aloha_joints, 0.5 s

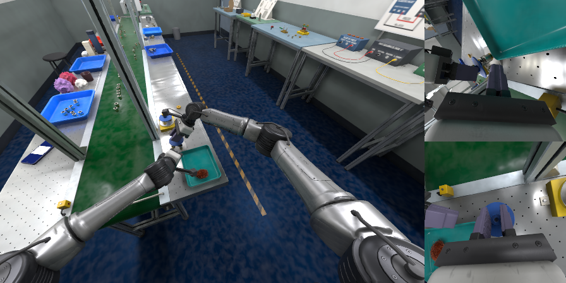R joints 69 35 -66 67 -79 63 -49, 688 -185 85, 23 65 -73, 94 -34 0, 21. L joints 79 9 -98 86 -142 42 -58, 596 -141 64, 56 -55 -62, -11 69 -71, 0. Torso joints 207. Base. Head -38 50. Camera 220 -48 592, 50 -40 -77, -62 -79 0
[1.384, 0.157, -1.703, 1.507, -2.476, 0.735, -1.011, 0.00, 1.210, 0.605, -1.160, 1.166, -1.371, 1.093, -0.859, 0.22, 0.207, 0.000, 0.000, 0.000, -0.665, 0.874]

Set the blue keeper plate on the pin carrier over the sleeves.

[1.384, 0.157, -1.703, 1.506, -2.476, 0.735, -1.012, 0.00, 1.186, 0.596, -1.160, 1.148, -1.372, 1.075, -0.884, 0.00, 0.207, 0.000, 0.000, 0.000, -0.664, 0.874]
